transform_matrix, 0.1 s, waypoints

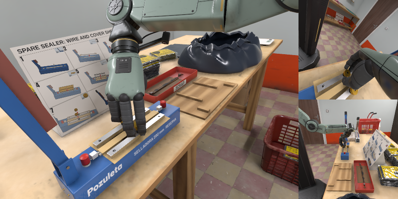R 91 551 95, 0 1 -100, -97 -22 0, 28, tips 20 33 148, 31 79 150, 9 80 150, -13 49 80. Base. Camera -239 406 352, 83 28 -48, 27 -96 -9
matrix: 0.224 -0.974 0.002 0.091 -0.974 -0.224 0.008 0.551 -0.008 -0.003 -1.000 0.095; gripper: 0.028; thumb: 0.020 0.033 0.148; index: 0.031 0.079 0.150; middle: 0.009 0.080 0.150; ring: -0.013 0.049 0.080
base: 0.000 0.000 0.000

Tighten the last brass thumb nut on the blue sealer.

matrix: 0.509 -0.861 0.002 0.091 -0.861 -0.509 0.000 0.551 0.001 -0.002 -1.000 0.097; thumb: 0.020 0.034 0.148; middle: 0.008 0.079 0.150
